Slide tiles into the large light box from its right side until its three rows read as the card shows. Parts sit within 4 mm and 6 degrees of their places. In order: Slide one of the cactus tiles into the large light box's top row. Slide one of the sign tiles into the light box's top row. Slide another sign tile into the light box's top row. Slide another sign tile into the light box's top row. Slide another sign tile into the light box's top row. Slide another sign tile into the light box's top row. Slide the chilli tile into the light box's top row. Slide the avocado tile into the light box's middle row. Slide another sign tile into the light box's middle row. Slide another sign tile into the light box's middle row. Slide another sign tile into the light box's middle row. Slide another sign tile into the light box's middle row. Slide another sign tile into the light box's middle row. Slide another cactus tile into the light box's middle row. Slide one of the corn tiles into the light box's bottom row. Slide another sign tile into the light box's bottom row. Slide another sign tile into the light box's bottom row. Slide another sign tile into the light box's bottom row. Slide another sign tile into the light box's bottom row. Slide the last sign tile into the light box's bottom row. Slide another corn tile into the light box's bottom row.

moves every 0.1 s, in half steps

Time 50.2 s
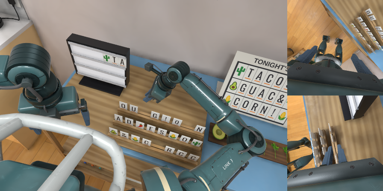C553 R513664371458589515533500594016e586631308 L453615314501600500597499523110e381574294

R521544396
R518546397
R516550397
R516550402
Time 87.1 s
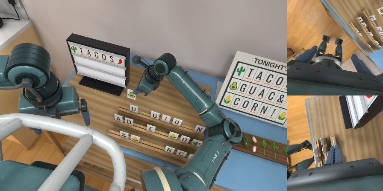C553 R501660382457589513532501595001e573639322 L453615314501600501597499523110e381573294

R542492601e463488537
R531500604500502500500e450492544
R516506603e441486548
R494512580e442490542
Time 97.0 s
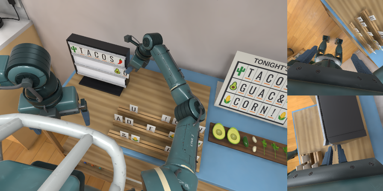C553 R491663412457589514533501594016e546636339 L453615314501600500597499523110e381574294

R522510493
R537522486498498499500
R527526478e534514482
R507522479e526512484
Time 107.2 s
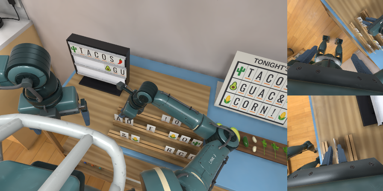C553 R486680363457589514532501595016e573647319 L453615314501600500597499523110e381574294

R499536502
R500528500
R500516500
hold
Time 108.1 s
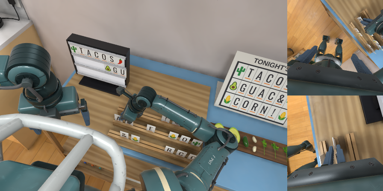C553 R486686363458589514532500595007e573649318 L453615314501600500597499523110e381574294

hold
hold
hold
R502488501
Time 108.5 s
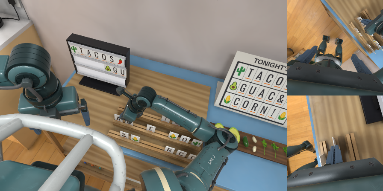C553 R486686363457589514532500595001e573649318 L453615314501600500597499523110e381574294

R504466505
R516450525
R536446553
R549450574
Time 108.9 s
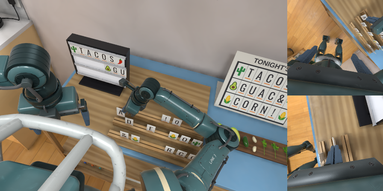C553 R490676369457589514533500595001e573646319 L453615314501600501597499523110e381574294

R555454585
R553460589
R549464591
R544466598500500500500
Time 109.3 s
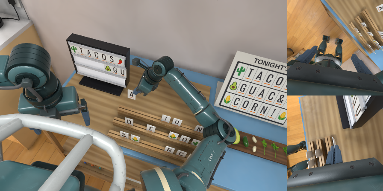C553 R501668387457589514532501595001e570642324 L453615314501600501597499523110e381574294

R535468600
R517474588
R493482569
R481492540
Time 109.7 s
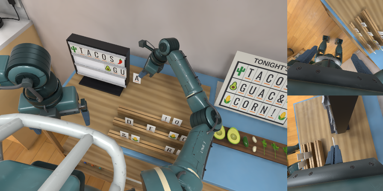C553 R505662405456589512532502595001e558638334 L453615314500600501597499523110e381574294

R488498519
R498500504
hold
hold
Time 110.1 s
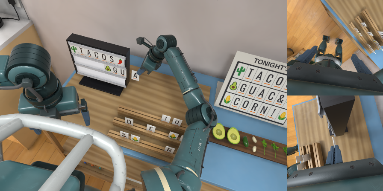C553 R504662407457589513532501595001e556637335 L453615314501600501597499523110e381574294

R484504505502502501500
R470506509
R468506510
R472500510
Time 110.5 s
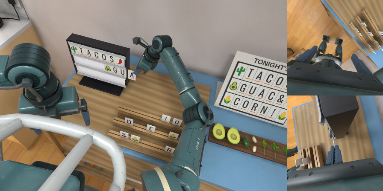C553 R499663409457589514533501594001e553637336 L453615314501600500597499523110e381574294

R474498511
R472498510
R473500508
R476500508e485490508
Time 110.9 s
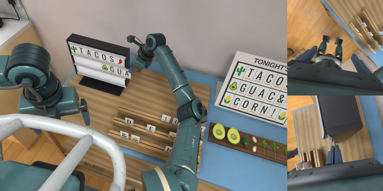C553 R493663411457589514533501595001e548637339 L453615314501600500597499523110e381574294

R486500506
hold
hold
hold
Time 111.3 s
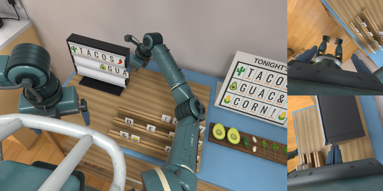C553 R491663412457589514533501594001e546635339 L453615314501600500597499523110e381574294

R500500500500500500515
hold
hold
hold
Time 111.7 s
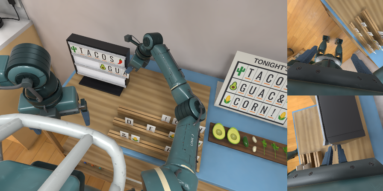C553 R491663412457589514533501594016e547635339 L453615314501600500597499523110e381574294

R512506495
R532518487
R534526482498500499500
R518526478
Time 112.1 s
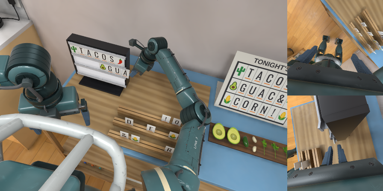C553 R497667409457589514533501594016e551638337 L453615314501600500597499523110e381574294

R496520482
R480512496
R474506507
R475502509
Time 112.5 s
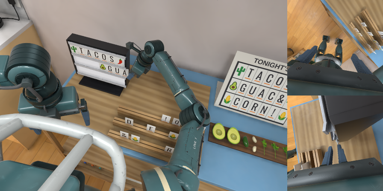C553 R493669408457589514533501594016e551640337 L453615314501600500597499523110e381574294

R481500506
hold
R497500501
hold
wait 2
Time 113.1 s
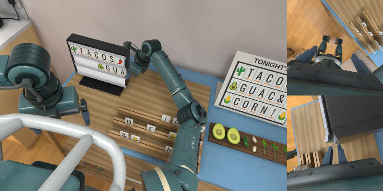C553 R491669409457589514533501594016e549639338 L453615314501600500597499523110e381574294

R524498488
R550498474
R572500454
R578506437
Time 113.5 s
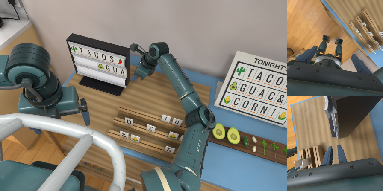C553 R500669403457589514533501594016e558641333 L453615314501600500597499523110e381574294

R580508425
R576508416
R572508411e589482416
R567510411
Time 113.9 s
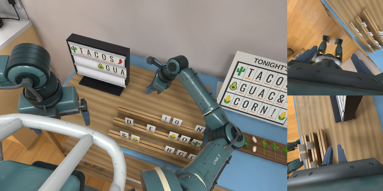C553 R516670386457589515533500594016e578641317 L453615314501600500597499523110e381574294

R566512408
R565512407
R563512407500498500500
R559512405
